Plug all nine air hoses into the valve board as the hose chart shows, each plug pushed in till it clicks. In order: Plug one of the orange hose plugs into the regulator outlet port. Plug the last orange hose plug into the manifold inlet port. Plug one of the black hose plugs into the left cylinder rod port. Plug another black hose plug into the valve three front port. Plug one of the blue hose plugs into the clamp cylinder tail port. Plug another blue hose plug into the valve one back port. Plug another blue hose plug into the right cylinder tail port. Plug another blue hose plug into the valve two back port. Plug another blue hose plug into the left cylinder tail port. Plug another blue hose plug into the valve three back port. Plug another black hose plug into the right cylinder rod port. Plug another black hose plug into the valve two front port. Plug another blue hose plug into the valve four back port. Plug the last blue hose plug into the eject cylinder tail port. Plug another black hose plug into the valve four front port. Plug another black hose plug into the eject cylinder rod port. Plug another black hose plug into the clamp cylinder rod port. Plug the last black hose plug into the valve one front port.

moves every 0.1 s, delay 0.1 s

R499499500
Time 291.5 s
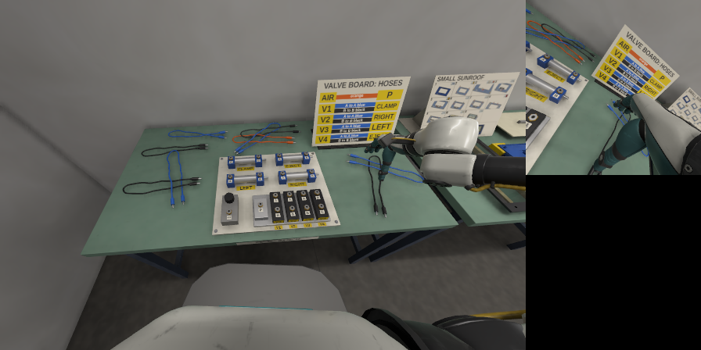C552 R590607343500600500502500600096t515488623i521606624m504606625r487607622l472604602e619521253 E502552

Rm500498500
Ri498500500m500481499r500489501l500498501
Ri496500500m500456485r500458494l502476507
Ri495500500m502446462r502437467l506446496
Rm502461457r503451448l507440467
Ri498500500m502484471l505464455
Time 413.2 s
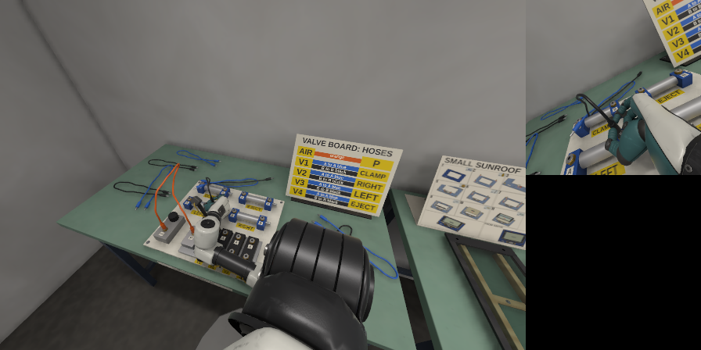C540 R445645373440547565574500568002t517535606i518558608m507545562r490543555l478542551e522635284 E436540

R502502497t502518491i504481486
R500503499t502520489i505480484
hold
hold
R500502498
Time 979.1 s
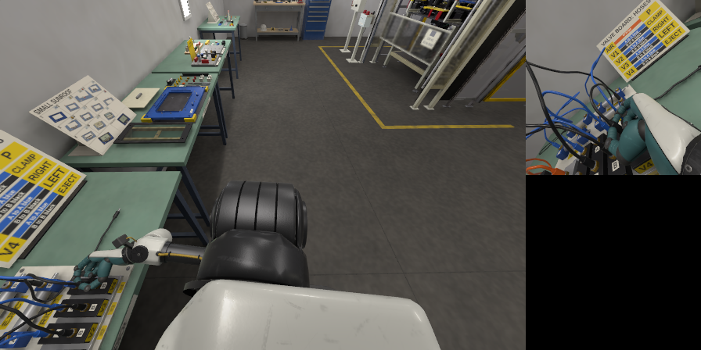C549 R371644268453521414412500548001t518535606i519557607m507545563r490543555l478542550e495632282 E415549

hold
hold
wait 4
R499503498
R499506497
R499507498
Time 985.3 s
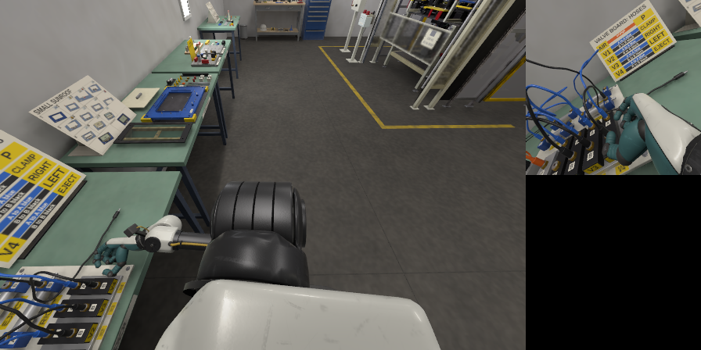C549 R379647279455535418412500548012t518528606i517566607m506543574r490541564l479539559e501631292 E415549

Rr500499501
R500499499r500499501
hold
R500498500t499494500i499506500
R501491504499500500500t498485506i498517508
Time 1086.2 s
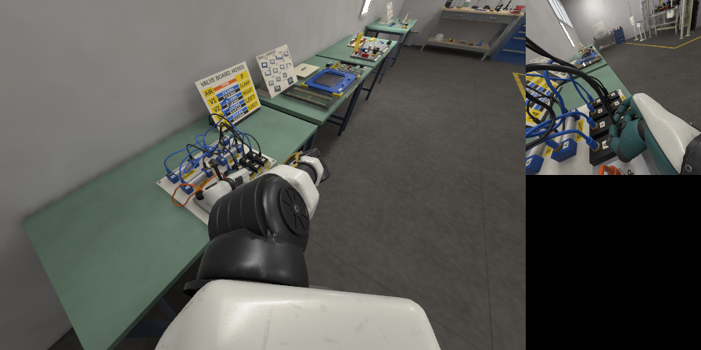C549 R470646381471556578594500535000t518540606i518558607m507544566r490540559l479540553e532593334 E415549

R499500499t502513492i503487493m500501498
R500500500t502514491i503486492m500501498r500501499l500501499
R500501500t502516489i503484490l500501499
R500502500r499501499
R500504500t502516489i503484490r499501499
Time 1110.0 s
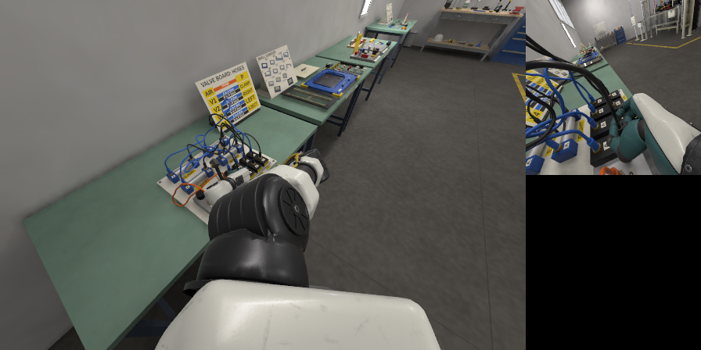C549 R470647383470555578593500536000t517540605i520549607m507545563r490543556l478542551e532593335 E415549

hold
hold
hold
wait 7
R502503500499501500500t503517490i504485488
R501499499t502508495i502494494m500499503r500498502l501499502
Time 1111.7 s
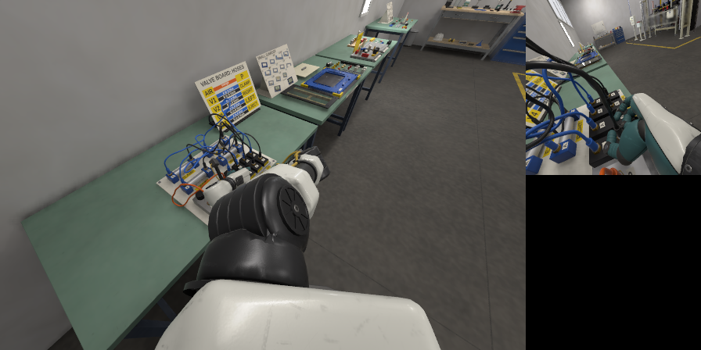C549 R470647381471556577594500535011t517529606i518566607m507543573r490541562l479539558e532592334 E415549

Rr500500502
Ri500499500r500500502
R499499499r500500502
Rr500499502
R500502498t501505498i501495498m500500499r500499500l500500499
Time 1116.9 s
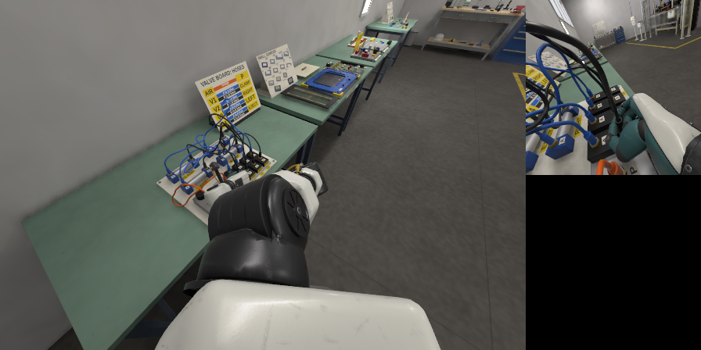C549 R469652382471557577593499536000t520542604i519551606m507545563r490543556l479541551e532600328 E415549

Rt502521486i505479484
Rt502521485i505479483
hold
R500500497t500514490i503486489m500500502r500499502l500500501
R500499499t498499498i500502497m500499507r500498507l500498506
R500499499t498487502i498514500r500498506l500498505
R500498499t498485503i498515500m499499509l500499504
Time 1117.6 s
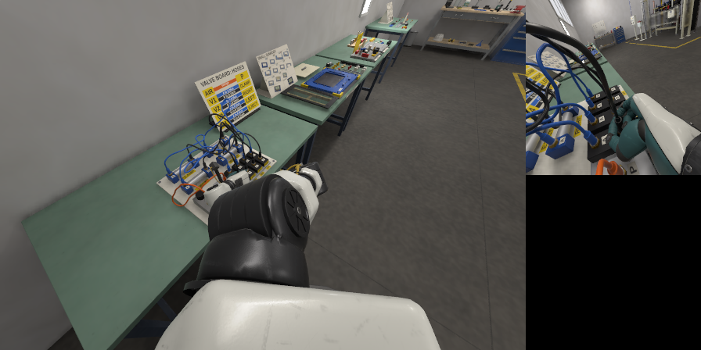C549 R469652383471557577593500535000t519542605i519552607m507544565r490541558l479540553e532600328 E415549

R501496498i498512500m499500509r500500502l500500503
R501493497t499495500m500501507r500500502l500500503
R502491496i500501500m500501504r500500502
R502489495i500499500r500500502l500500502
R501488495m500500499r500500502
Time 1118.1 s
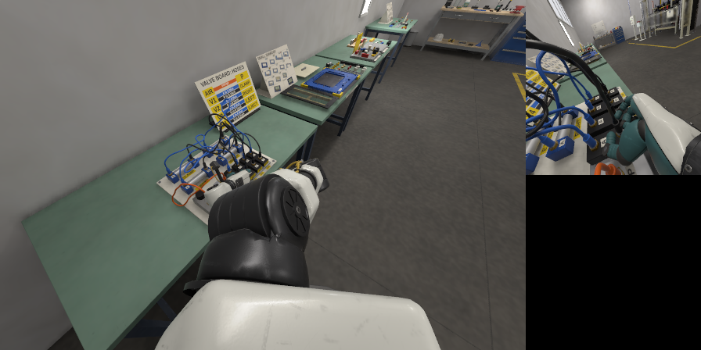C549 R470650382471556578594500535013t517527607i517568608m506544576r490541564l479539559e532597330 E415549

R500489497m500500498
R499493498
hold
hold
Rt501505500i501495500
R499499499
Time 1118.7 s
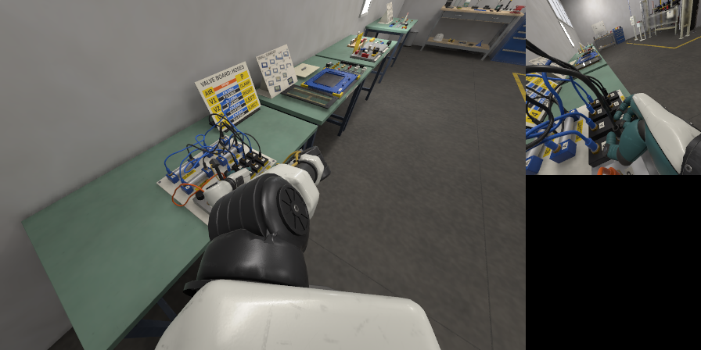C549 R471646381471556578594500535013t517527607i517567608m506544575r490541566l478539560e532592335 E415549

Ri500495500
Rt500502500i500495500
Ri501495500
Rt500502500i501495500
Rt500503500i501495500
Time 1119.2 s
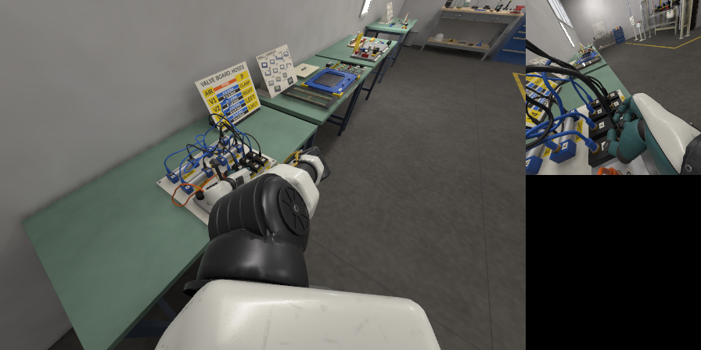C549 R471646381471556578594500535004t518533607i518559608m506544575r490541566l478539560e532592334 E415549

Rt500503500i500495500
Rt500503500i499500500
Rt500499499i500499499
R499499499t501506496i502492496m500500498r500500499l501500498
Rt501513492i503485491m500500497r500500497
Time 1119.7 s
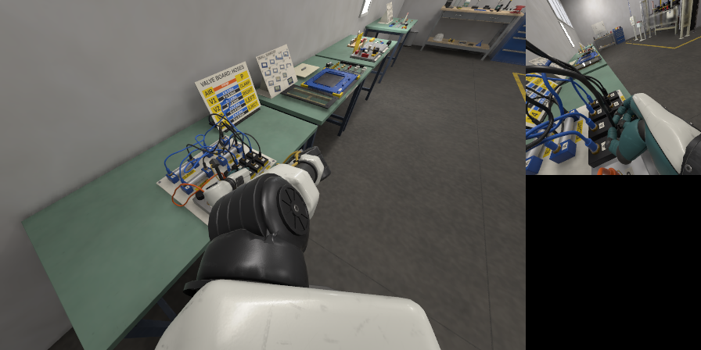C549 R471646381471556578594500535000t518535607i518556608m506544575r490541566l478539560e532592335 E415549

Rt502515491i503485490m500500497l501500497
Rt501510495i502489494m500500497r500500497
Rt501511495m500500497r500500497l500500497
Rt501513493i503487492m500500497
Rt502515491i504485490m500500497r500500497l500500498
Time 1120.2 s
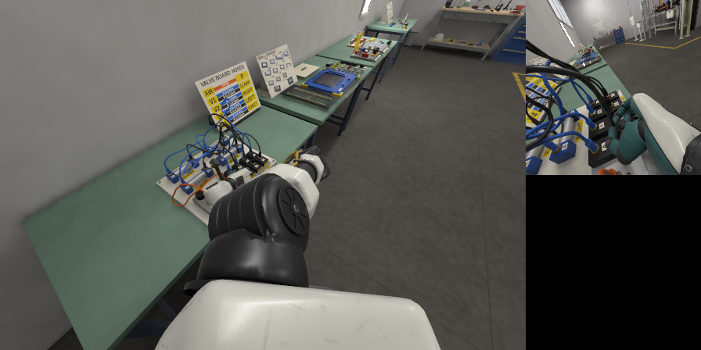C549 R471646381471556578594500535000t518537606i519554608m506544570r491540562l479539556e532591334 E415549

Rt502517490i504483489m500500497l500501498
Ri504483488m500500497r499501497l500501498
R498500498m500500497l500501498
R498502499m500500497r500501498l500501498
R498503499m500501498
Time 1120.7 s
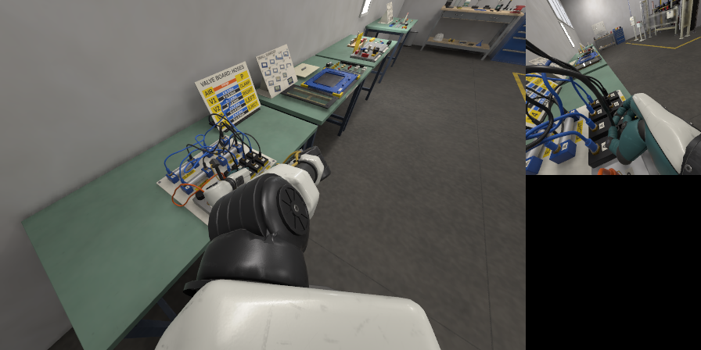C549 R471646381471556578594500535000t518537606i519554608m506544565r490541558l478541553e532592334 E415549

R498504499t502517490r500501499l500501499
R498506500
R499507500
hold
hold
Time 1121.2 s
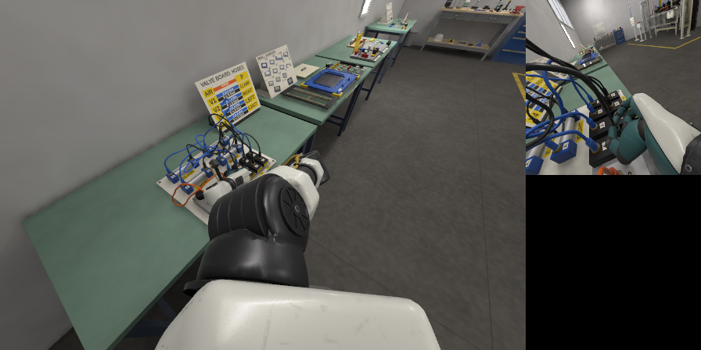C549 R470647382471555578594499535000t518537605i519553607m506545563r490542556l478542551e532594333 E415549

hold
hold
R500507501
hold
R501507501
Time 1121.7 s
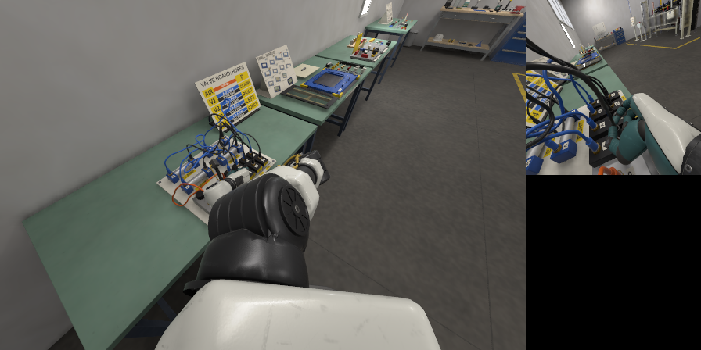C549 R470647382471555578594499535000t518537605i519553607m506545563r490542556l478542551e532594334 E415549

hold
hold
hold
R500507500
R500508501
R500508501
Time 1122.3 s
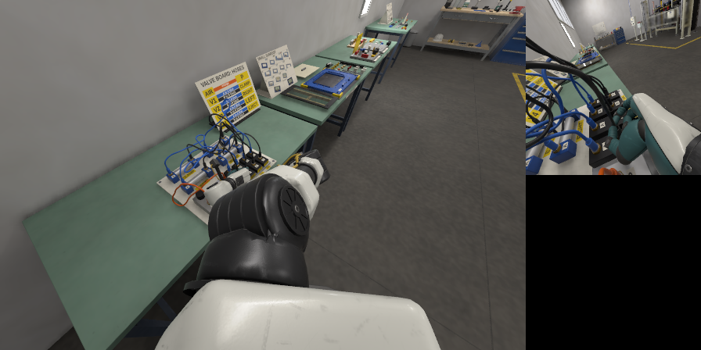C549 R470648382471556578594500535000t518537605i519553606m506545563r490542556l478542551e532594334 E415549

R500507500
hold
hold
R500507500
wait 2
R500503500t501515493i503485492r500501500
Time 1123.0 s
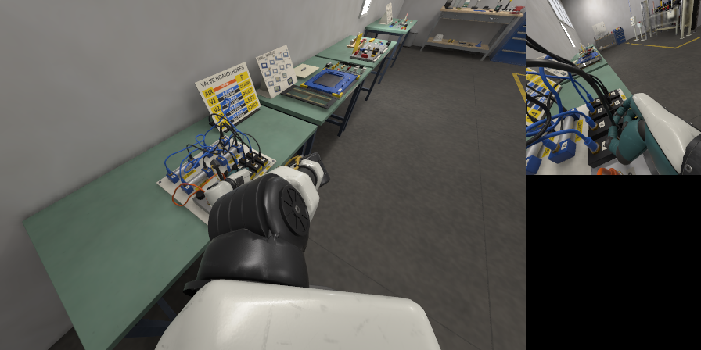C549 R470648383471555578593500535000t519537604i519553606m506545563r490542556l478542551e532595333 E415549

R500500500t500506498i501496497m500499505r500499502l500500502
R499499500t499495501i499508500m500498508r500499505l501497505
Rt499490503i498512501m500499510r500498509l501496506
R500498498t499489504i498512502l501498506
R501495495t500494501i499507501m500500502
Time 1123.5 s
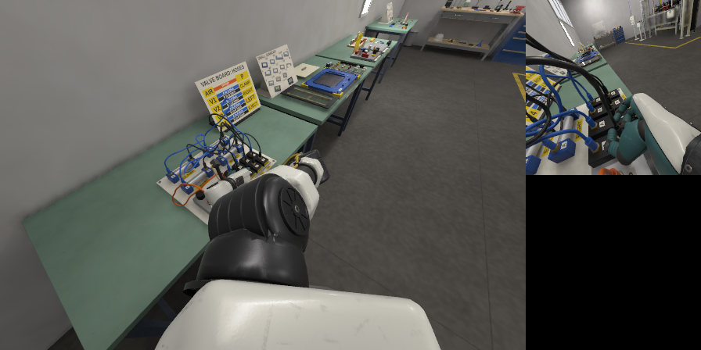C549 R471648382471556577594500535008t518530606i518563607m506543573r490540563l479538557e532593333 E415549

R502491491t500499499i500502500m500500501
R503490487501500500500i500499500
R505495482506500502500i500499500
R506501477511500504500
R507503475513500504500
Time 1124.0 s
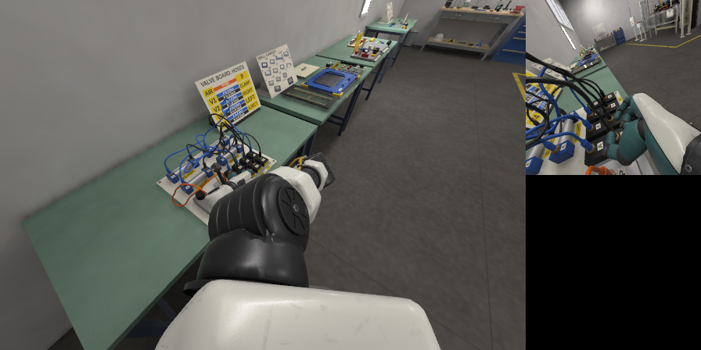C549 R473646376470551581594500535012t517527606i517566608m506543574r490540566l479539559e535594331 E415549

R506503477512500504500
R503503485508500503500
R500501494
hold
hold
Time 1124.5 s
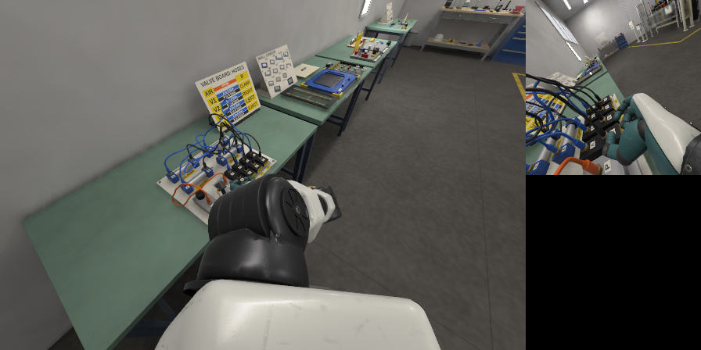C549 R475647369468538587594500535012t517527606i517566608m506543574r490540566l479539559e540609313 E415549

R505497498503500501500t500498500i500503500
R512494496507501503500t498486503i498514503
R518492494511501505500t497483508i498517508
R521490493513501506500i498513508
R525488491515500508500
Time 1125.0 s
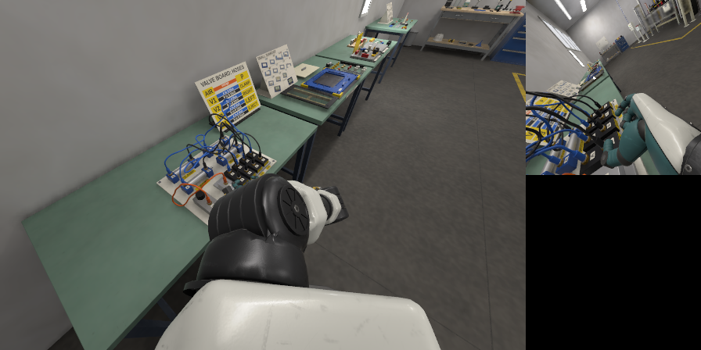C549 R481644368467525591594501534034t515513612i515582614m506543574r490540566l479539559e543607311 E415549

R529486489518499509500t499498502i500501501
R530485487519497510500
R527484486517495510500t501499501
R523485486514495508500
R518488487512495507500
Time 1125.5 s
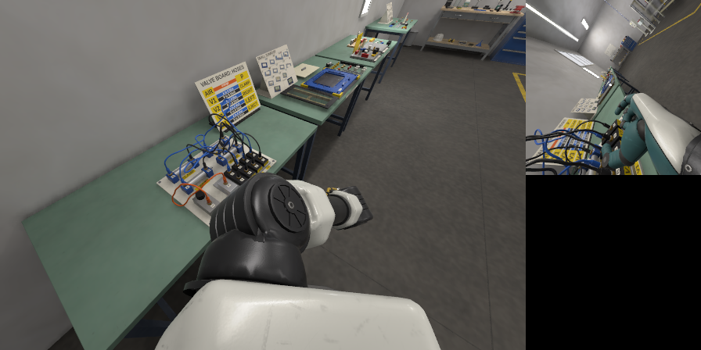C549 R496635362461491592591506540039t515509615i515584616m506543574r490540566l479539559e554601306 E415549

R513490489509495505500
R509493491506496504500
R505495494504498502500
hold
hold
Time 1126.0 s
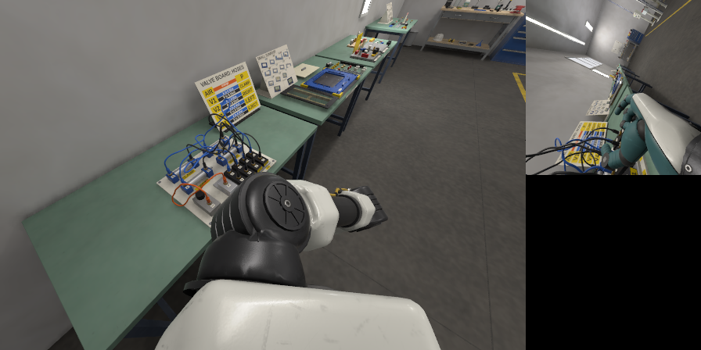C549 R502631357456477587588508547040t515509615i515584616m506543574r490540566l479539559e559597303 E415549

hold
hold
hold
hold
hold
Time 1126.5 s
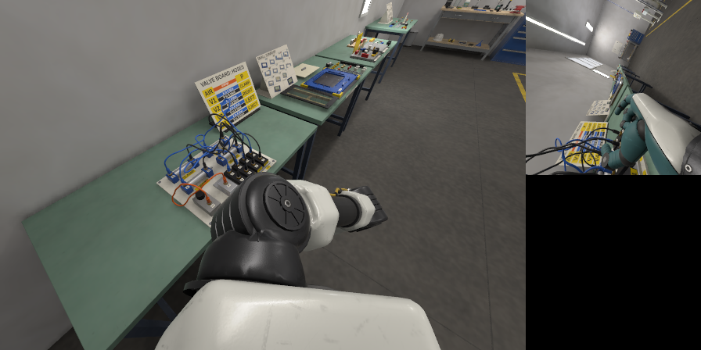C549 R502631357456477587588508547040t515509615i515584616m506543574r490540566l479539559e559597303 E415549

hold
hold
hold
hold
hold
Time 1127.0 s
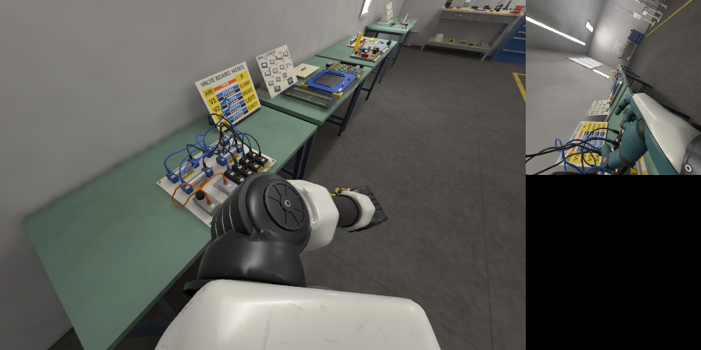C549 R502631357456477587588508547040t515509615i515584616m506543574r490540566l479539559e559597303 E415549

done
